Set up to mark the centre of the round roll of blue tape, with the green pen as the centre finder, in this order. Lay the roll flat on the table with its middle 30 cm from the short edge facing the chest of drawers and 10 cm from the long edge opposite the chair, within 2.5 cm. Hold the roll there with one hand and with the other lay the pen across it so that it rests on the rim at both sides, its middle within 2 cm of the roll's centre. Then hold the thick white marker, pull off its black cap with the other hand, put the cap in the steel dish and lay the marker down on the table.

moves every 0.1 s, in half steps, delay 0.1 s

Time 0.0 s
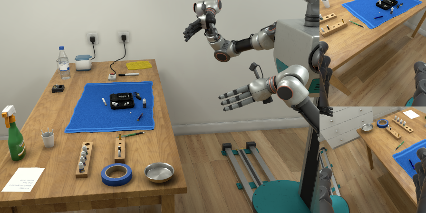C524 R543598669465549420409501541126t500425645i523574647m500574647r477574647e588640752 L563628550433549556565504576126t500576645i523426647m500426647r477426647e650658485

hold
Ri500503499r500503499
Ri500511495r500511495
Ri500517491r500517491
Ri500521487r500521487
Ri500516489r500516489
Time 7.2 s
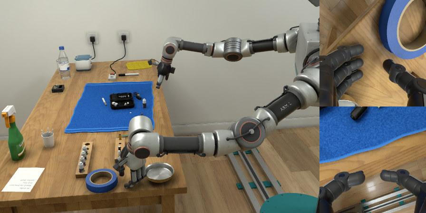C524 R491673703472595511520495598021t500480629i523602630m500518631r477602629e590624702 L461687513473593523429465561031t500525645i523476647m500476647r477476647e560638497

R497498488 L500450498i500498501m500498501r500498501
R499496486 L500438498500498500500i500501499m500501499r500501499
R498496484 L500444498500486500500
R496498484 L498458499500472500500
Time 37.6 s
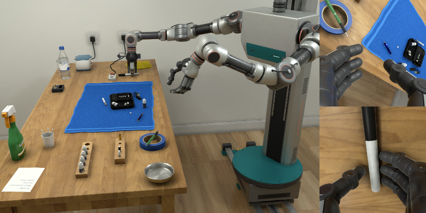C524 R447689808497600499493501600021t500480645i523518647m500518646r477521647e531626815 L507636605438578513454451574032t500526645i523476647m500476647r477477646e619626600

Rt500505500i500495500m500495500r500495500
Rt500505500i500495500m500495500r500495500
Rt500505500i500495500m500495500r500495500
Rt500499500i500499500m500501500r500495500
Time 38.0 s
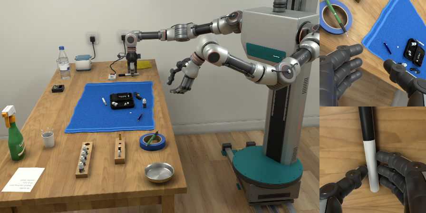C524 R447689807497600499494501600012t500484645i523513647m500514647r477517646e531626815 L507636605438578513454451574032t500526645i523476647m500476647r477477646e619626600

Rt500499500m500501500
Rr500495500
Rt500507498i500496499m500496499r500498500
Rt500517493i500491497m500491497r500494498
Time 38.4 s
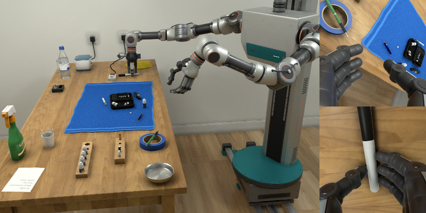C524 R447689808497600499493501600014t500483645i523513647m500514647r477514647e531626815 L507636605438578513454451574032t500526645i523476647m500476647r477477646e619626600

Rt500525488i500487495m500487495r500490496
Rt500525487i500486494m500486494r500487495
hold
Rt500523488i500485494
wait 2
R498498500 L498502500
R500488500
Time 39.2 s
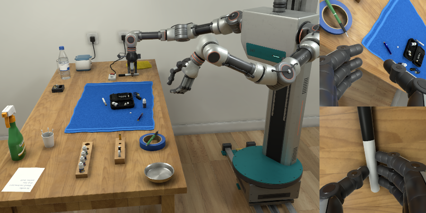C524 R447689807497600499494501600009t500486644i523512647m500513646r477514646e531626815 L507636605438578513454451574032t500526645i523476647m500476647r477477646e619626600

R500470500 L498502499
R501450498
R505428488
R510418473498500500500
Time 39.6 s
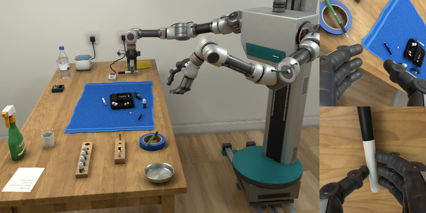C524 R447680807497600498494501600009t500486644i523512647m500513646r477514646e531622818 L507637605438578513453451574032t500526645i523476647m500476647r477477646e618626600

R519438444494494499500
R529466419492490500500
R534484405489490499500
R536490403489490499500
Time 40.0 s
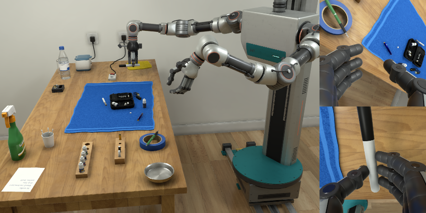C524 R452668793496600494489505599009t500486644i523512647m500513646r477514646e533621820 L507637605438578513453451574032t500526645i523476647m500476647r477477646e618626600

R535492401489488499500
R533490401489488499500e496522483
R533492401489490499500e492524477
R533492401489490499500e492522475
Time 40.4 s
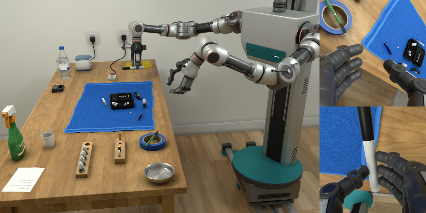C524 R459666770497599487480512597009t500486644i523512647m500513646r477514646e532625817 L507637605438578512453451574032t500526645i523476647m500476647r477477646e618626600

R535490401490490500500e491524471
R536490403490490500500e490522469
R534492403489488499500
R534492403489488499500
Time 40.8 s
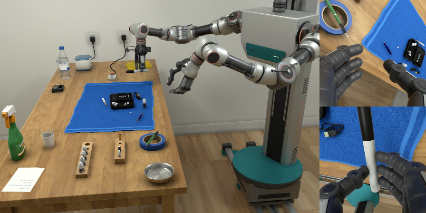C524 R467664748498598480473519594009t500486644i523512647m500513646r477514646e529630810 L507637605438578512453451574032t500526645i523476647m500476647r477477646e618626600

R534490403490490500500
R534490403490490500500
R534490403492490500500
R533490401492490500500
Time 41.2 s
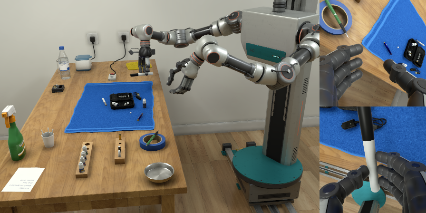C524 R475662726500596473465526590009t500486644i523512647m500513646r477514646e526634799 L507637605438578512453451574032t500526645i523476647m500476647r477477646e618626600

R533492401490488500500
R534490403490488500500e491520438
R536490405489490499500e492518434
R536490403490490500500e494514435
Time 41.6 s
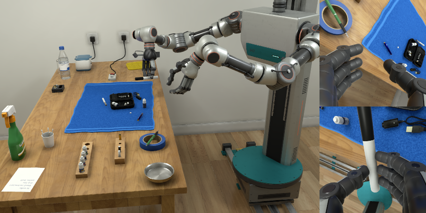C524 R482660704502594466458531585009t500486644i523512647m500513646r477514646e524637785 L507637605438578512453451574032t500526645i523476647m500476647r477477646e618626600

R534492403490490500500
R534492403490490500500
R534490403490490500500
R534490403490490500500
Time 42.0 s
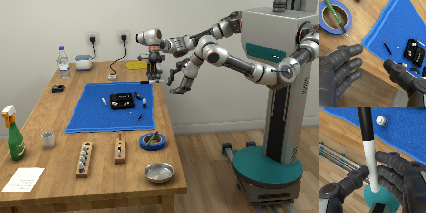C524 R490657682505591460451537579009t500486644i523512647m500513646r477514646e523638770 L507637605438578512453451574032t500526645i523476647m500476647r477477646e618626600

R534490403490490500500
R534492403492490500500e508502424
R534490403490490500500e512502423
R534490403490490502500
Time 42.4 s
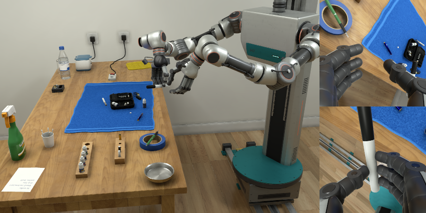C524 R497655659509589454445542572009t500486644i523512647m500513646r477514646e524638753 L507637605438578512453451574032t500526645i523476647m500476647r477477646e618626600

R534490403490490502500
R534490403490490500500
R534490403490490500500
R532492406490490502500
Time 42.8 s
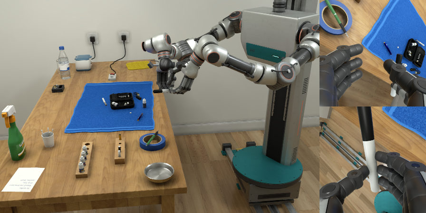C524 R505653637512585449439547564009t500486644i523512647m500513646r477514646e527635736 L507637605438578512453451574032t500526645i523476647m500476647r477477646e618626600

R528492421492492502500t500522489i500486494r500487495
R523494441492494500500
R511496469
R502498491
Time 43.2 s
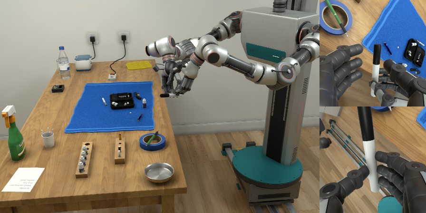C524 R511652621516582446435550557009t500486644i523512647m500513646r477514646e531631726 L507637605438578513453451574032t500526645i523476647m500476647r477477646e618626600

hold
hold
B500501499
B503505493
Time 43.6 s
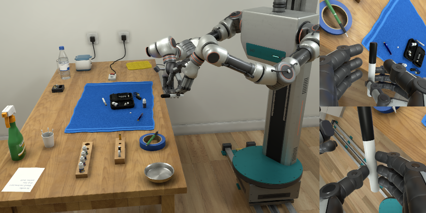C524 R511651621515582445435550557009t500486644i523512647m500513646r477514646e531631726 L507637605438578513454451574032t500526645i523476647m500476647r477477646e618626600

B507511482
B511520468
B516528456
B519536446
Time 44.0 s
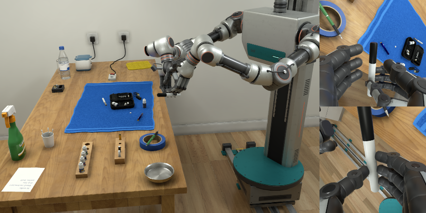C524 R504651625511582444440550562009t500486644i523512647m500513646r477514646e532631728 L499636610439578517459451577032t500526645i523476647m500476647r477477646e608626595

B520543438
B520547431
B518551428
L500500502 B516553427
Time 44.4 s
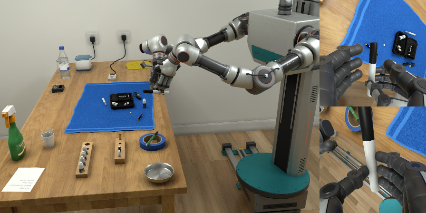C524 R490651636500582443453550573009t500486644i523512647m500513646r477514646e540631732 L482637622444578529475451584032t500526645i523476647m500476647r477477646e586626586

B513552429
R500500498502500500500 B509549433
B505545439
R500500502 B502538448
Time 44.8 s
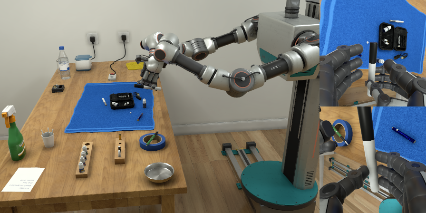C524 R483651651487582445470550581009t500486644i523512647m500513646r477514646e552631734 L472637639452578540494451587032t500526645i523476647m500476647r477477646e567626582

B501530458
B500521470
B500512483
hold
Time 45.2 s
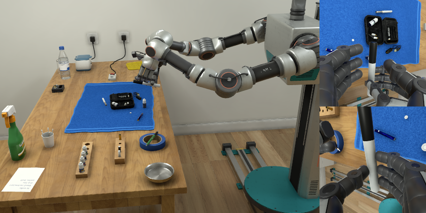C524 R483652660481583447480550584009t500486644i523512647m500513646r477514646e560631735 L471637650457578546504451587032t500526645i523476647m500476647r477477646e559626582

hold
L489528515 B500500500
L478554526
L477552524
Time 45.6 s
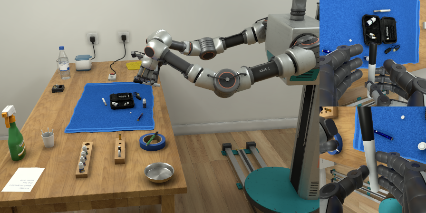C524 R483651661481582447480550584009t500486644i523512647m500513646r477514646e560631735 L469641653457578546505451587032t500526645i523476647m500476647r477477646e559628585

L481534517
L492516508
L499502502
hold
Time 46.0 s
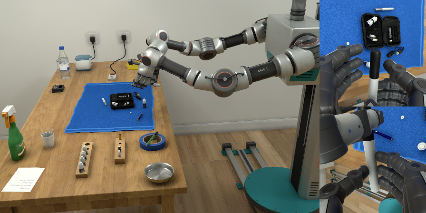C524 R483651661481583447480550584009t500486644i523512647m500513646r477514646e560631735 L466647656457578546505451587032t500526645i523476647m500476647r477477646e559628588

hold
Lt500497500i500503500m500504500r500502501
Lt500495500i500506500m500506500r500504501
Lt500495500r500505500
Lt500495500i500506500m500506500r500506500
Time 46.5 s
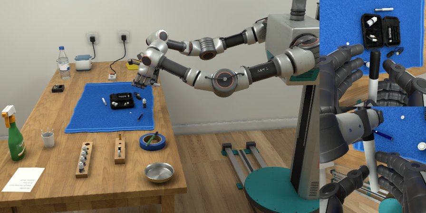C524 R483651661481583447480550584009t500486644i523512647m500513646r477514646e560631735 L466647656457578546504451587025t500523645i523480647m500480647r477479647e559628588

Lt500495500i500506500m500506500r500506500
Lt500495500i500506500m500506500r500506500
Lt500495500i500506500m500506500r500506500
Lt500500499i500506500m500506500r500506500
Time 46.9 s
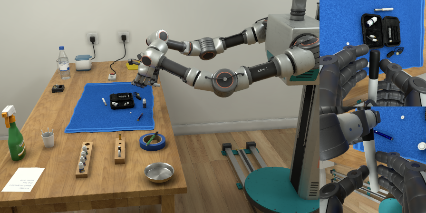C524 R483652661481583447480550584009t500486644i523512647m500513646r477514646e560631735 L466647656457578546504451587014t500519645i523487647m500486647r477486647e559628588

Lt500501500i500506500m500501500r500506500
Lt500497499i500501499m500502499r500501499
Lt500486496i500504498m500506498r500504498
Lt500477491i500508496m500511496r500508496
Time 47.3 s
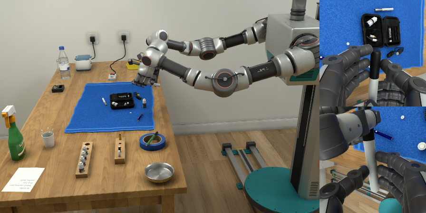C524 R483651661481583447480550584009t500486644i523512647m500513646r477514646e560631735 L466647656457578546504451587013t500520645i523490647m500488647r477489647e559628588

Lt500473486i500513494m500514493r500513494
Lt500475487m500515493
Li500514494m500516493r500514494
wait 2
R502500501 L498500500
R506502501
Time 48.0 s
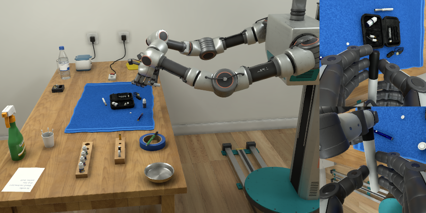C524 R483652661481583447480550584009t500486644i523512647m500513646r477514646e560631735 L466647656457578546505451587010t500516645i523490647m500489647r477489647e559628588

R513504501 L493498498
R521506503 L487496497
R530510503 L481492497t500477489i500508497m500517493r500516493
R530512505t500509495i500495498m500493498r500499500 L483492496t500479490i500502499m500518492r500520491
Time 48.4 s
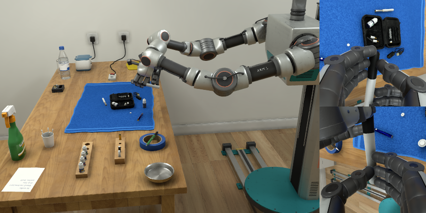C524 R486652661480582447480550584000t500497640i523502643m500509645r477503642e561634738 L464647655457578546505451587006t500513643i523500643m500488647r477486648e558626589

R529510516502502500500t500509496i500499501m500490498r500500501 L488498478498498499500i500496502m500519491r500521490
R522510530506504499500t500510495i500500501m500490497 L495502456495496497500
R506506556510508500500t500511494i500498500m500488496r500498500 L507508428493494496500t500486493i500505498m500511496r500509497
R493504564510510500500t500491505i500508504m500501501r500507504 L513510429493494496500t500509505i500495503m500498501r500489506
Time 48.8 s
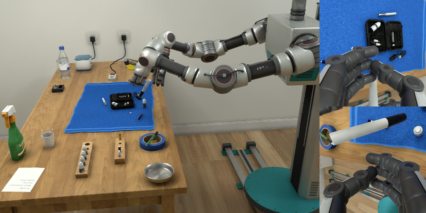C524 R491654667479584450483547587000t500498640i523499642m500510646r477503643e564637746 L462647648457579543503454588000t500504640i523498644m500493645r477505639e558625584

R494500534506506499500t500495505i500505505m500496501r500503504 L509506463t500505505i500498503m500503501r500491507
R498500509t500497504i500504504r500502503 L502504493m500504500
Rm500494500r500498501 Lt500500502
Rt500505498i500497499m500495498r500497499 Lm500502499r500499500
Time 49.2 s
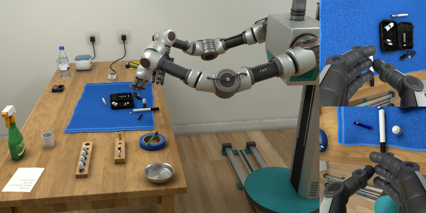C524 R490655674477586454486544589000t500493645i523504647m500509648r477506646e564636748 L464648641457581540500456590000t500509644i523496647m500493647r477496646e559626581

R500500500t500513493i500493497m500491496r500493497 Lt500493496i500504498m500506497r500504498
R493500506t500509495i500497498m500495497r500497498 L508510508495500497500t500497498i500501499m500503498r500501499
R481502517499500502500t500494499i500510500m500504498r500509500 L520524522490498492500t500507500i500490501m500493500r500491501
R470502528498500507500t500483501i500519501m500513499r500516501 L530540538485496487500t500517501i500481501m500487499r500485501
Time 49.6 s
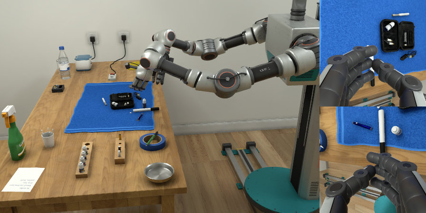C524 R489655675477586454486544589000t500496643i523500645m500510647r477501644e564636748 L465650642459583538499458591000t500507644i523498646m500493647r477497645e559626582

R463502536496500507500t500479502i500516501m500513499r500517502 L539550548480496484500t500518501i500484500m500490499r500485500
R460502537496498507500i500516502m500512501r500515502 L543554549475496483500i500486500m500488500r500486500
R460502537496498509500t500490501i500510501m500506500 L545556551475496481500
R460502537496500509500 L543556549477496481500
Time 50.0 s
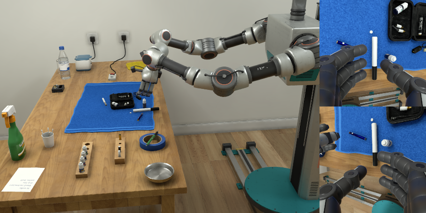C524 R481655682473583451483546587027t500478645i523520646m500522647r477520647e564634750 L474661652468592522492474596026t500524645i523479646m500480646r477480646e558626592

R460502539496500509500m500501500 L543554549477496481500
R465502533498500507500r500501500 L538548544480496484500
R472502528498500507500 L532538537483498488500
R483502514 L520524522490498492500
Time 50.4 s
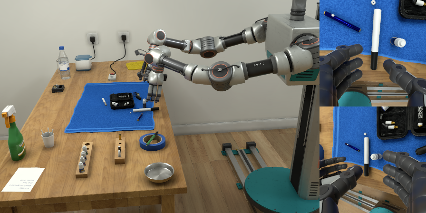C524 R473655690469580449480547586031t500475645i523524647m500524647r477524647e564633751 L483673662479598506487491599032t500526645i523476647m500476646r477477646e558625605

R493500506
L502500500500500498500
hold
hold
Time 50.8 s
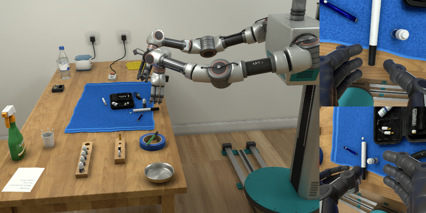C524 R471655691468580449479547586032t500475645i523524647m500524647r477524647e564633751 L485675663482598503486495599032t500526645i523476647m500476646r477476646e558624607

L497516503499500494500
L495540503495500487500
L497548503494500485500
L499542502495500489500
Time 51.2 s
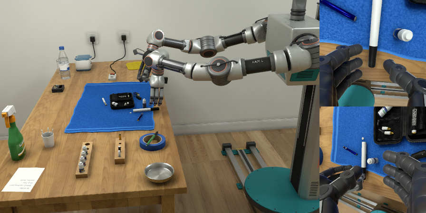C524 R471655691468580449479547586032t500475645i523524647m500524647r477524647e564633751 L485681664489599500486498599032t500526645i523476647m500476646r477476646e559620616

L499532502497500495500
L500524500500500498500
L500514500
hold
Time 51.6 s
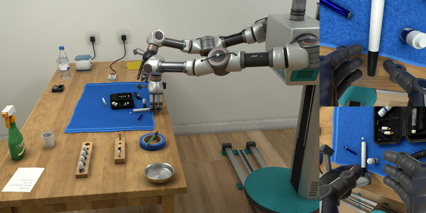C524 R471655692468580449479547586032t500475645i523524647m500524647r477524647e564633751 L485688664494600499486500599032t500526645i523476647m500476646r477476646e560616624

hold
hold
L498500500t500499500i500501500m500501500
Lt500496500i500505500m500505500r500504500
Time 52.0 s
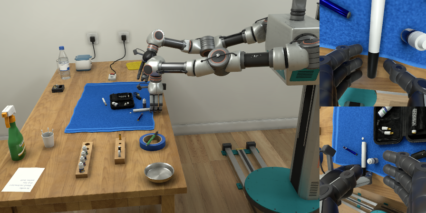C524 R471655692468580449479547586032t500475645i523524647m500524647r477524647e564633751 L485688664493600499486500599032t500526645i523476647m500476646r477476646e561616625

L498500500
Lt500496500i500505500m500505500r500504500
Lt500496500i500505500m500505500r500504500
Lt500496500i500505500m500505500r500504500
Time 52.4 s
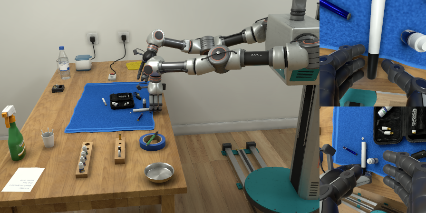C524 R471655692468580449479547586032t500475645i523524647m500524647r477524647e564633751 L485688664493600499486500599023t500522645i523481647m500481647r477480646e561614626

Lt500496500i500505500m500505500r500504500
Lt500496500i500505500m500505500r500504500
Lt500496500i500505500m500505500r500504500
Lt500501500i500506500m500501500r500504500
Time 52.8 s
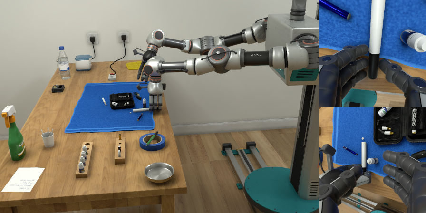C524 R471655691468580449479547586032t500475645i523524647m500524647r477524647e564633751 L485688664493600499486500599014t500518645i523486647m500486647r477485646e561614626

Lt500501500i500506499m500500499r500504500
Li500501499r500505500
Lt500498500i500502499m500501500r500500499
L500500500t500489496i500506497m500506498r500504498
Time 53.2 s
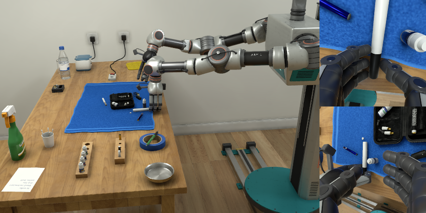C524 R471655691468580449479547586032t500475645i523524647m500524647r477524647e564633751 L485688664493600499486500599015t500520645i523488647m500487646r477488647e561614626

Lt500480491i500511495m500511496r500508496
Lt500474488i500514494m500513495r500512495
Lt500476488
hold
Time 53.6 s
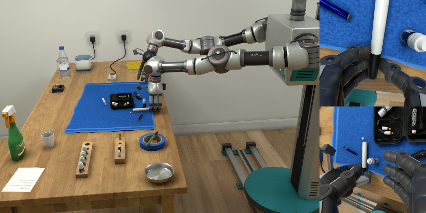C524 R471655691468580449479547586032t500475645i523524647m500524647r477524647e564633751 L485688664493600499486500599010t500517644i523489646m500488646r477488646e561614626

R501500498 L498492500
R501500494 L500486500
R500500492 L502480500500500502500
R501500487 L503478495503502503500e488530443
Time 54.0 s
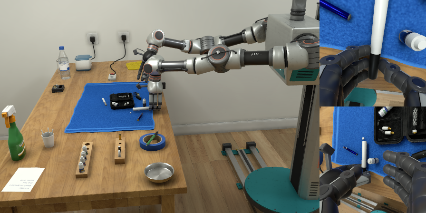C524 R471655691468580449479547586032t500475645i523524647m500524647r477524647e563633751 L485686665493600499486500599010t500516644i523489646m500488646r477488646e560617622

R503502477 L503478489512504507500e487538413
R504502464 L508480484522508515500e488556377
R505502453 L511482479527510518500
R506502447 L509482477528510520500
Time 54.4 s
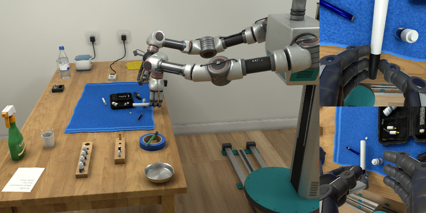C524 R472656685468580449479547586032t500475645i523524647m500524647r477524647e563633747 L486681662484598510491488599010t500516644i523489646m500488646r477488646e558627599

R507502447 L507480480528510520500
R507502447 L508480482530512520500
R506502447 L507480480530512520500
R505504445 L505482478528510520500
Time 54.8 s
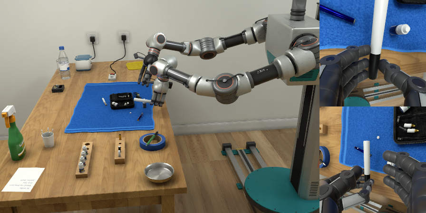C524 R473656672468580449479547586032t500475645i523524647m500524647r477524647e561633741 L487676658471590532503467594010t500516644i523489646m500488646r477488646e563637579

R505502452e498504467 L504484483525508519500
R505502464 L505486486520508516500
R503502479 L502492491513504509500
R500500492500502500500
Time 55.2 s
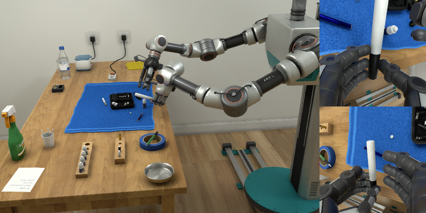C524 R474657663468580449479547586032t500475645i523524647m500524647r477524647e560633735 L488672655462579548513453587010t500516644i523489646m500488646r477488646e568643569

hold
hold
hold
R500504498
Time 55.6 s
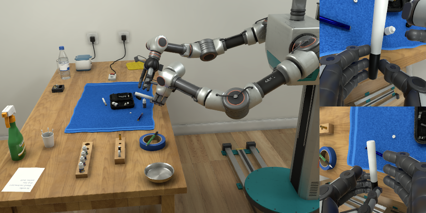C524 R474657662467580449480547586032t500475645i523524647m500524647r477524647e560633735 L488672655462578549513452587010t500516644i523489646m500488646r477488646e568643569

R493520487500498498500
R486536477
R486536475500498498500
R489530480
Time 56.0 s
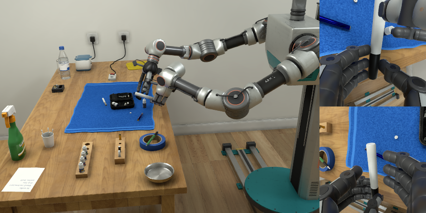C524 R472663658470580448479548585032t500475645i523524647m500524647r477524647e560633729 L488672655462578549513452587010t500516644i523489646m500488646r477488646e568643569

R494516491
hold
hold
hold
